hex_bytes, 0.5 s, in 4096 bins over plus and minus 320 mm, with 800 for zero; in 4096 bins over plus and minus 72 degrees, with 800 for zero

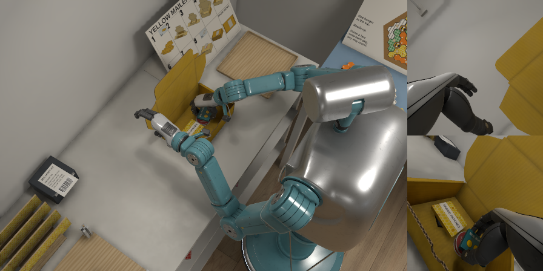R 20 1521 898, 0 100 0, -94 0 34, 43, tips 15 16 124, 21 74 126, 4 75 125. L -160 1317 740, -58 71 40, 58 71 -41, 73, tips 15 -3 124, 21 -91 126, 4 -91 125. Base. Camera 2365, 1 88 47, 100 -1 0

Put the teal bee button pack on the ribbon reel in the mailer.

7FE7FE8538008008007ED7FC79280D80184D80A8018368088008008008008008003D6800800800800800800800800800800800800
